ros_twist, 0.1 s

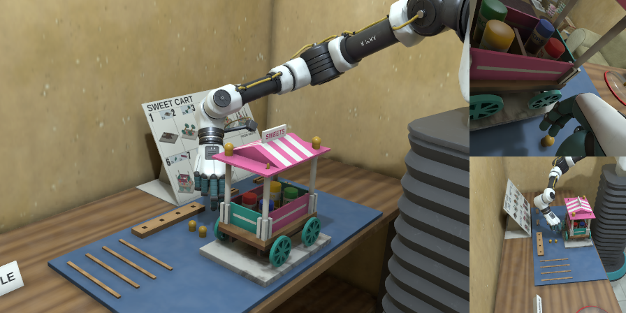R 333 -499 87, 0 0 -100, 58 82 0, 36, tips 15 22 125, 24 72 126, 6 73 125, -10 41 66, -22 39 60. Base. Camera 1022 394 617, -60 -72 -34, -78 63 3

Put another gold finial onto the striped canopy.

twist: {linear: {x: -0.012, y: -0.003, z: 0.003}, angular: {x: 0.00, y: 0.00, z: 0.00}}
gripper: {position: 0.036}
thumb: {thumb_x: 0.000, thumb_y: 0.000, thumb_z: 0.000}
index: {index_x: 0.000, index_y: 0.000, index_z: 0.000}
middle: {middle_x: 0.000, middle_y: 0.000, middle_z: 0.000}
ring: {ring_x: 0.000, ring_y: 0.000, ring_z: 0.000}
little: {little_x: 0.000, little_y: 0.000, little_z: 0.000}
cmd_vel: {linear: {x: 0.031, y: 0.009}, angular: {z: 0.00}}
